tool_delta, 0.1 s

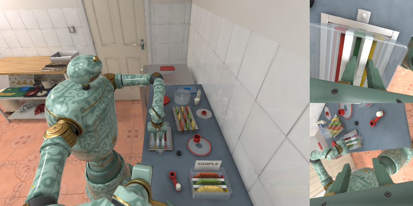R -40 483 261, 12 71 70, -14 71 -69, 46. L -9 756 650, 0 100 0, -100 0 3, 23. Base. Camera 790, -2 59 80, 100 4 0

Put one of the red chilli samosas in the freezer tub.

R500500500 L500500477500500500500 B500500500
